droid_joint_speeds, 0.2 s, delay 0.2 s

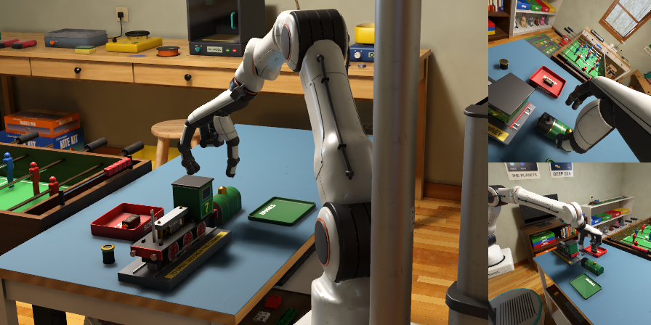R joints 44 36 74 20 63 -88, 644 -403 916, -1 0 -100, 99 17 -1, 76, tips 21 18 177, 33 115 178, 9 115 178, -14 57 94, -30 55 84. Torso joints 423. Base. Camera -428 1000 1482, 55 -78 -30, -83 -56 -3

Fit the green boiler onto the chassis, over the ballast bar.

[0.02, 0.07, 0.01, 0.09, -0.06, -0.08, 0.43, 0.000, 0.000, 0.000, 0.000, 0.000, 0.000, 0.000, 0.000, 0.000, 0.000, 0.000, 0.000, 0.000, 0.000, 0.000, 0.000, 0.000, 0.000, 0.00]
